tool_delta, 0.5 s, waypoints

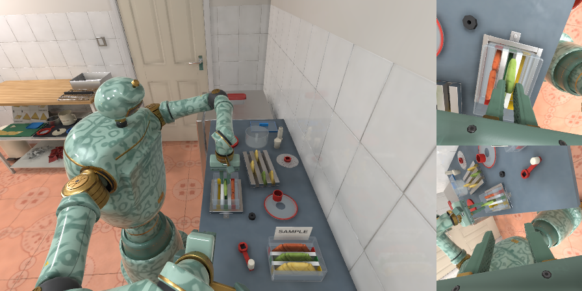R -40 483 261, 12 71 70, -14 71 -69, 46. L 5 647 633, 0 100 -1, -100 0 2, 14. Base. Camera 790, -2 59 80, 100 4 0

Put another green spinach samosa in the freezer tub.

R500500500 L498500526502501501497 B500500500
